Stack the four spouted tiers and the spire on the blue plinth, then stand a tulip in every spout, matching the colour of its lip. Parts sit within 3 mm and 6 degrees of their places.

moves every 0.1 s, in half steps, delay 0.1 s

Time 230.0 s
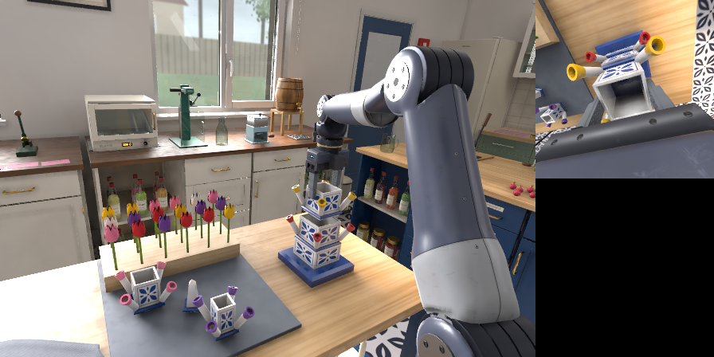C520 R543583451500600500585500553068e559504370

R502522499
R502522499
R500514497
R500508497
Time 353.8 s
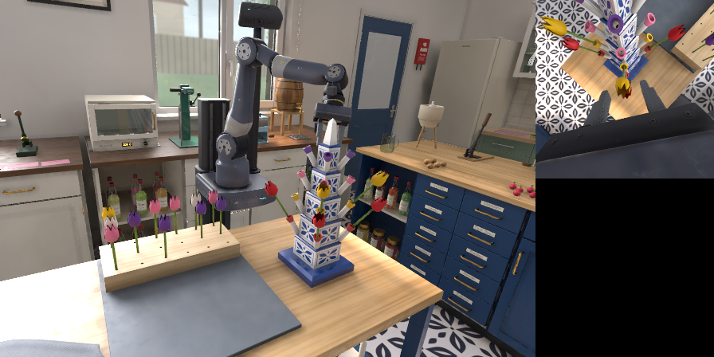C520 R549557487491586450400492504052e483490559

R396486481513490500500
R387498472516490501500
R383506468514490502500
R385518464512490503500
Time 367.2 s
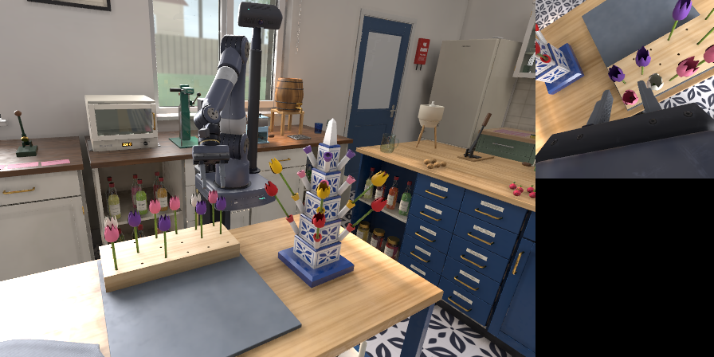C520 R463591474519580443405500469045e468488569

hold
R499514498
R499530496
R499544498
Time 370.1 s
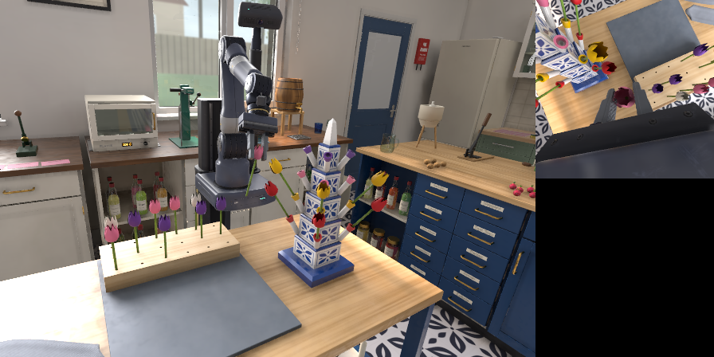C520 R499564471503585448409481464029e464489577

R598438494508496514500
R597438492509496516500
R595440494509496516500
R601442494510496513500
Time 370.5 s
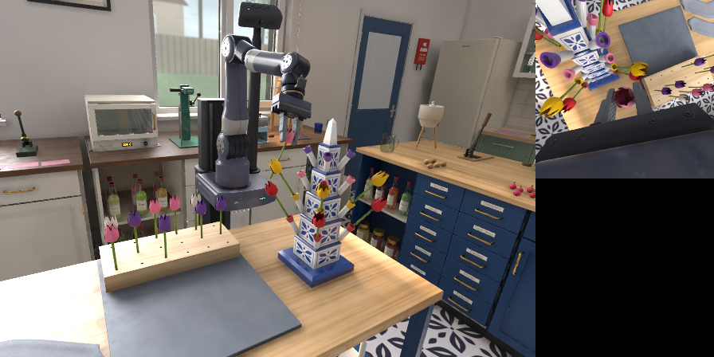C520 R520550470493588454412473461029e470488565

R602446493510496510500
R606450491509498506500
R609454488508498501500
R611462482506498498500
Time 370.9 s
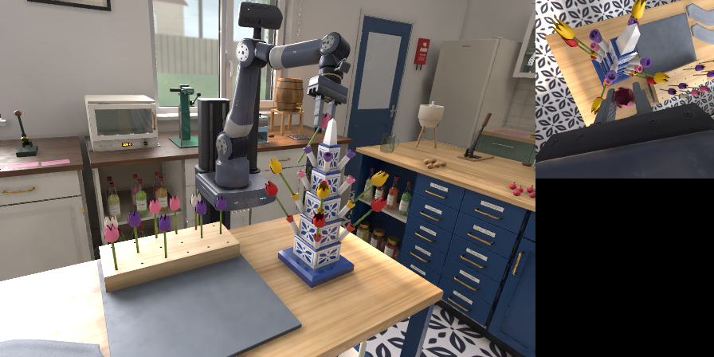C520 R543538469488591460415470457029e486492552

R610468470502498496500
R604476452495496494500
R591486434486492495500
R569500416479488498500
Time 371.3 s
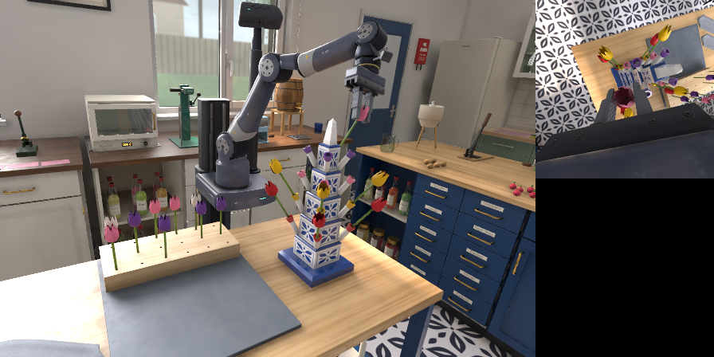C520 R567532461491591459415472456029e506503538

R546512411476488501500
R519518428478492501500
R504520455486494501500
R496512478
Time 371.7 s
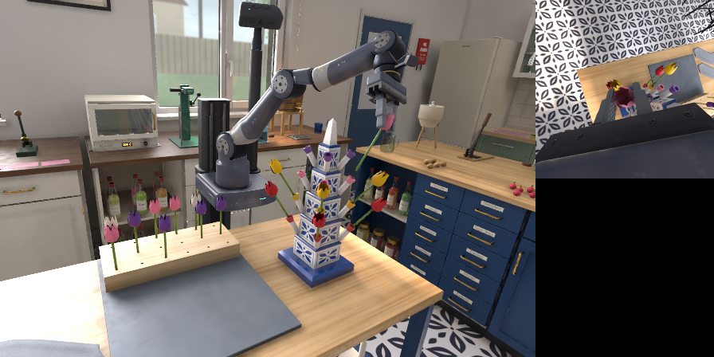C520 R576535446493584445418464455029e518515528

R496504491497498500500
R496500498
hold
hold
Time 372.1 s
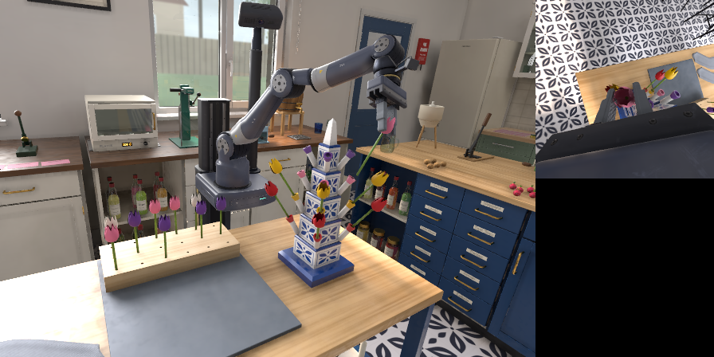C520 R576536444494582444419463455029e517514528

R496496501504502502500
R494496502509504506500
R491508502509504506500
R487520500506504505500
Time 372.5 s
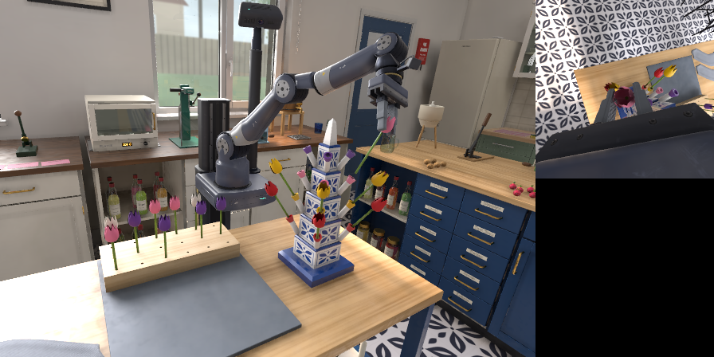C520 R576536444491585447419463454029e520518526

R486528495509504508500
R491530492509504508500
R495522494
hold
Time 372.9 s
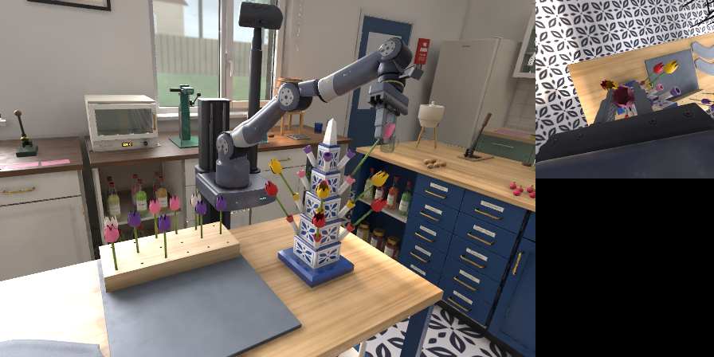C520 R575541443486587452420462455030e523524522

R493504500
hold
R497498500500500500500
hold
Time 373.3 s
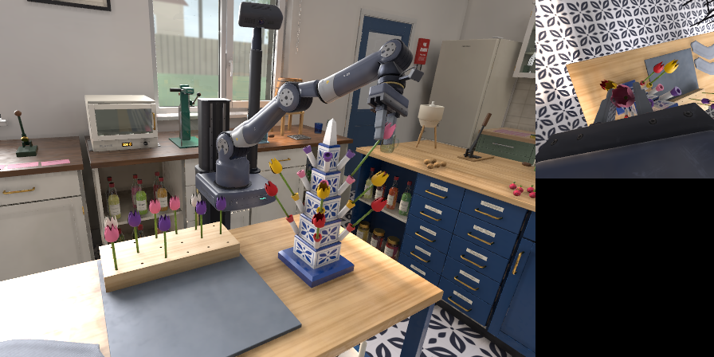C520 R574542443485587452420461455030e523525522

R497498502
hold
hold
hold
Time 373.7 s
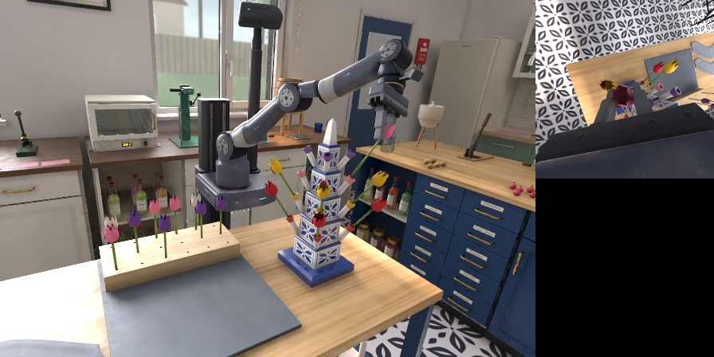C520 R574542443485586452420461455029e523525522

hold
R496498501500500500523
hold
hold
hold
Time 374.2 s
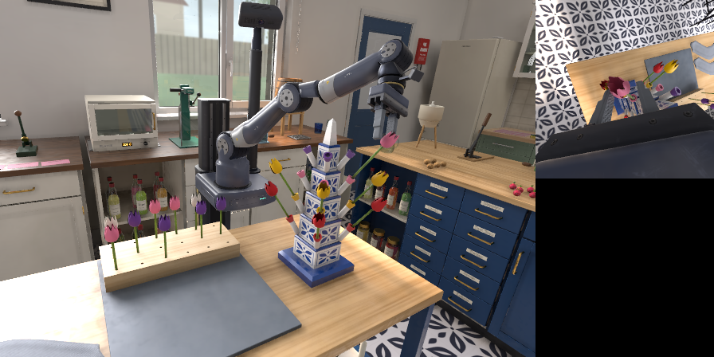C520 R574542443485587452420461455045e523525521

hold
hold
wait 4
R495496504
R494496505502500499500
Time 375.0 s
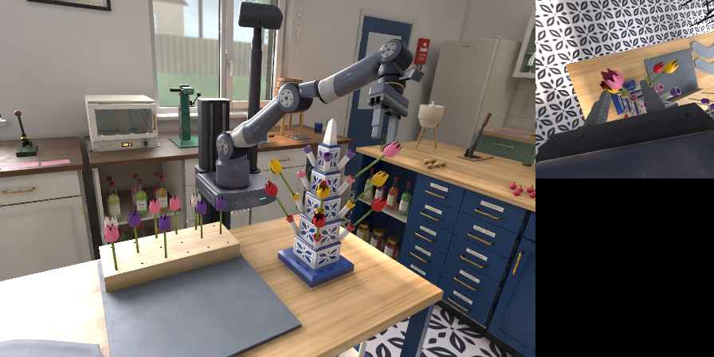C520 R574542443485587452420461455052e523525521

hold
hold
R496498501
hold
R493494510
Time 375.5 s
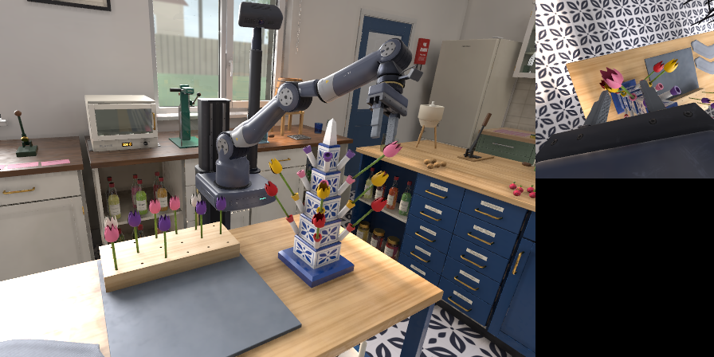C520 R574542443486587453420462454052e523524522

R490488527
R486478545500500500500
R483472558
R468474557
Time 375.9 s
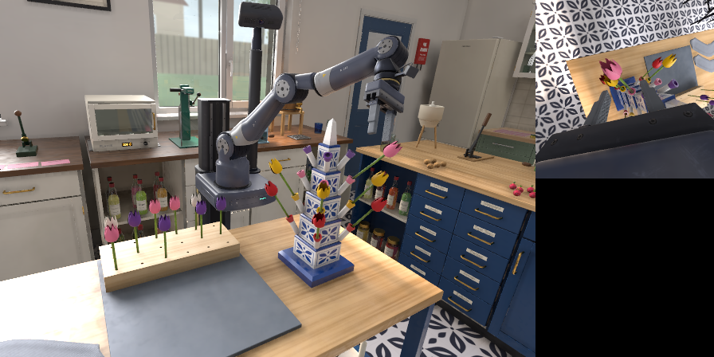C520 R572539449485587453420462454052e519516527

R442486556501502494500
R414498549501502492500
R394510539503502490500
R385518526503500490500
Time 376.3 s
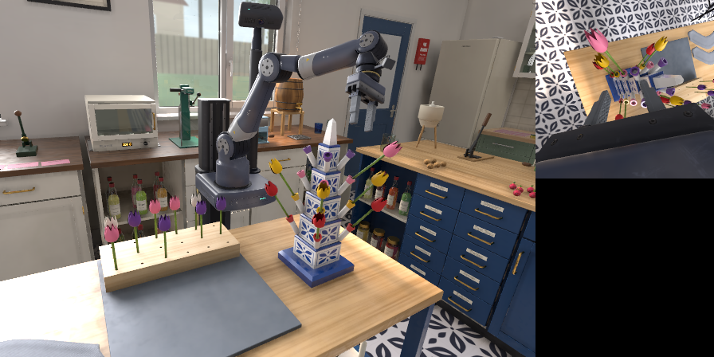C520 R561536460488587453418464455052e503500540

R382522513502500489500
R383526500500500490500
R386528488501500492500
R388528477501500492493
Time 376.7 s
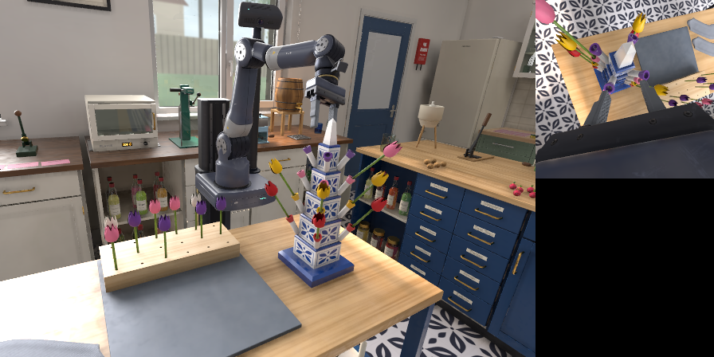C520 R536541463495588453416471455052e482491553

R390528467498498491500
R392530463498498491500
R393532460498498491500
R395536456498500491500
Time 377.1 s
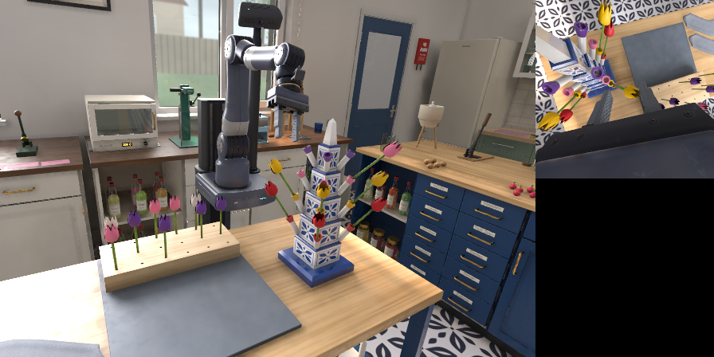C520 R512548456502588453415477454045e472489559

R396536458498500491500
R396538458497500492500
R396538458497500492500
R398540457498500491500
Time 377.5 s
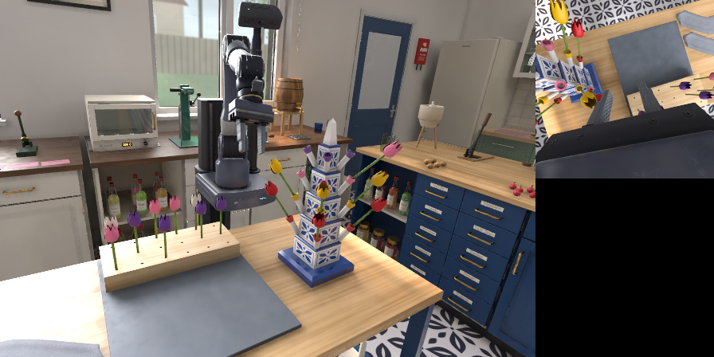C520 R490556447508587452413482453045e470489557

R398540457498498491500
R398540457497498492500
R400540457497500492500
R400542457497500492500
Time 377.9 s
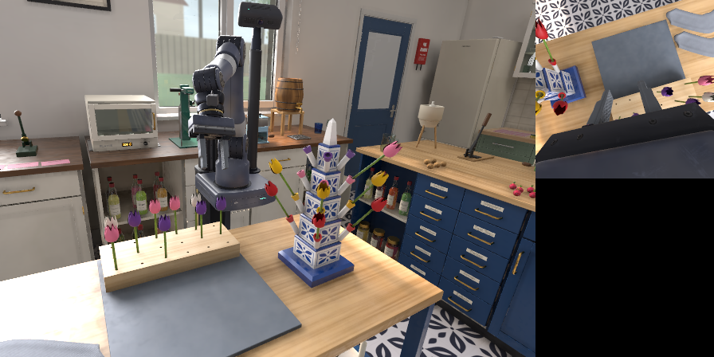C520 R467565437515586451413488452045e466491547

R398542457497500492500
R400540457500500493500
R398540457498500491500
R399538456497498492500
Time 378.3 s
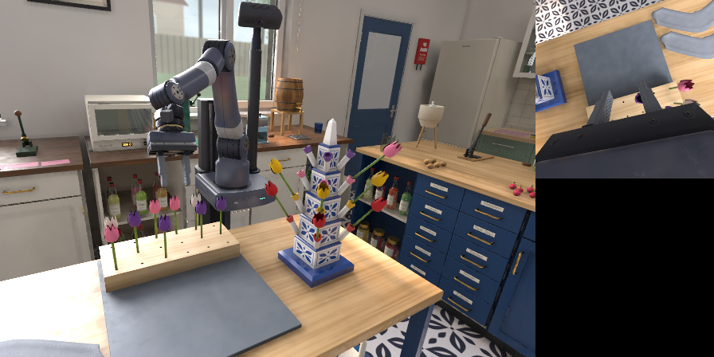C520 R445574428521584450413493452045e457496533

R398538457497498492500
R404540459497500492500
R411542462497500492500
R434540472498500494500
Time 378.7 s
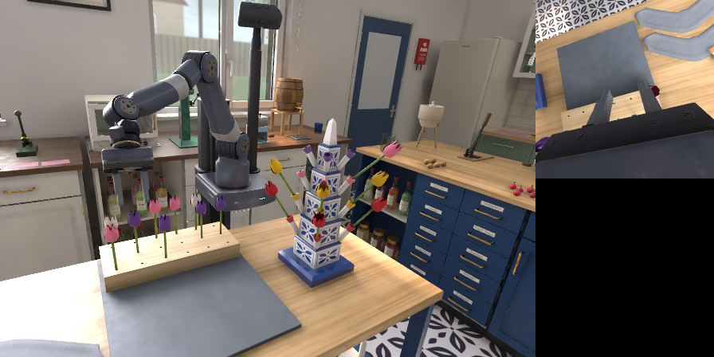C520 R422583418527582449413498451045e443507519

R458536484
R480524493
hold
R501500502500500500500
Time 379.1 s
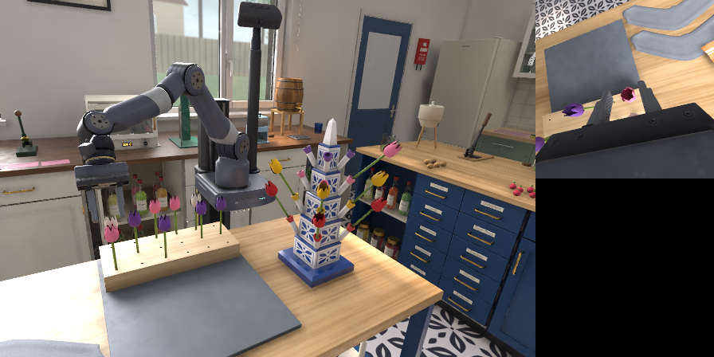C520 R412591413530581449413500450045e435515513

hold
hold
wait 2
R504498502
R507498502
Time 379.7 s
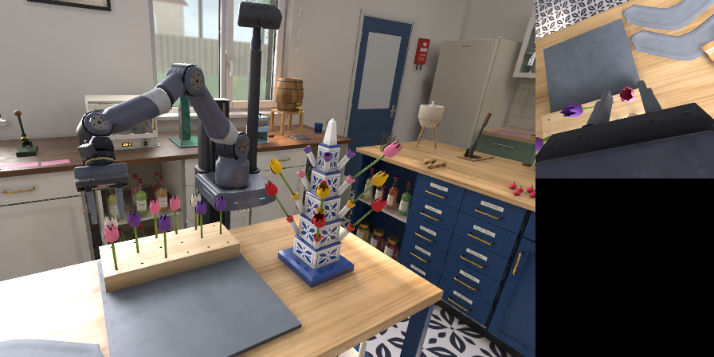C520 R412591413530581449413500450045e435515513

hold
hold
R502512496
R504528495497500500500
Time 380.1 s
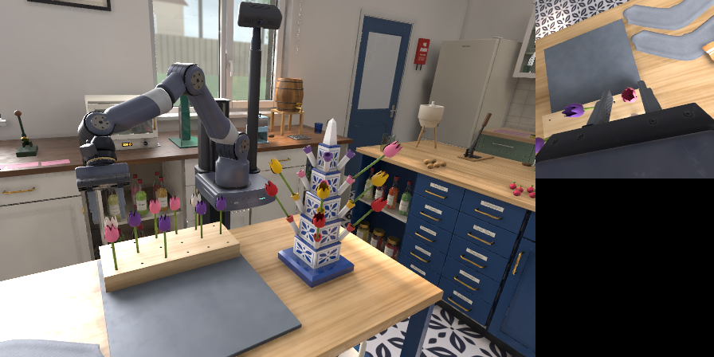C520 R413591413530581449413500450045e435515513

R504546495
R503552500
R501546502
R500528503
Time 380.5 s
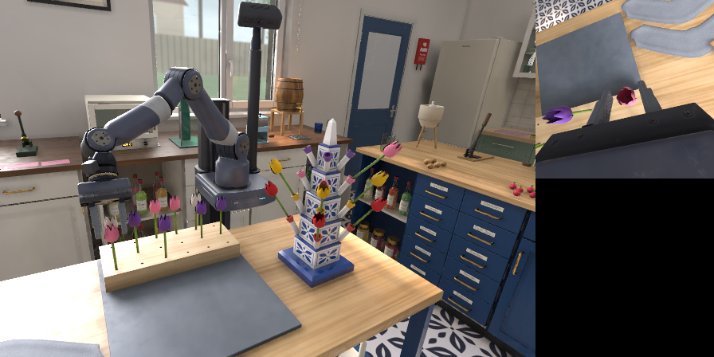C520 R413602412530580448413500450045e434518510

R500514503
R501504502
hold
R501498502500500500482
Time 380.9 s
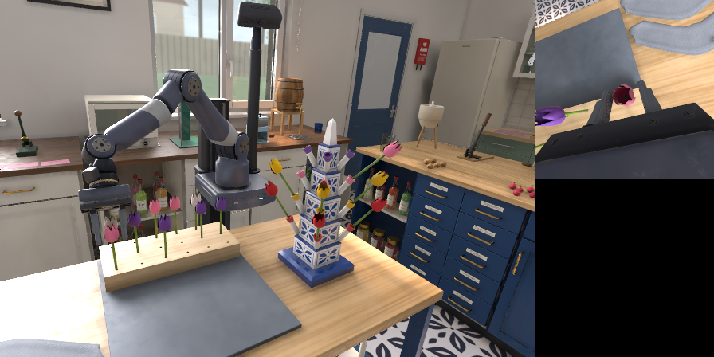C520 R413605412530580448413500450045e433520509

hold
hold
hold
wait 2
R501478502
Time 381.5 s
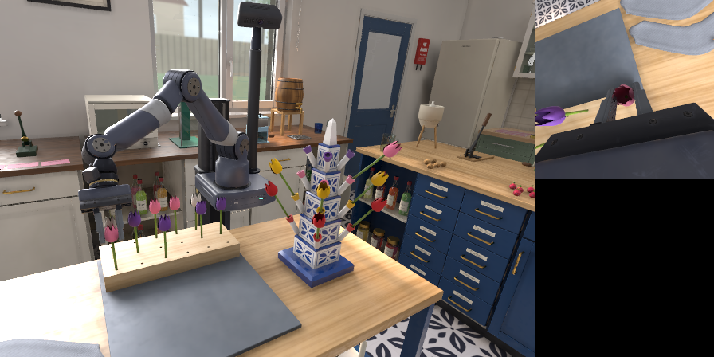C520 R413605412530580448413500450029e433520509

R501454502
R502436503
R507428502
R531430502502498499500
